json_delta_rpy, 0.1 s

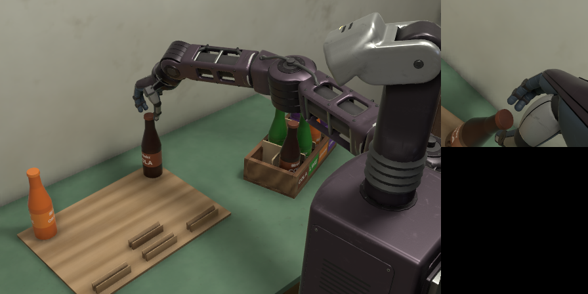R 734 -214 190, 6 -5 -100, 100 -7 6, 35, tips 13 15 105, 19 64 106, 5 63 105, -8 34 55, -18 33 50. Base. Camera -159 553 915, 54 -62 -58, -75 -66 1

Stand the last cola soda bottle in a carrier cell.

{"arm": {"position": {"x": -0.2, "y": -0.2, "z": -2.9}, "rotation": {"roll": -0.2, "pitch": -0.1, "yaw": -0.2}}}
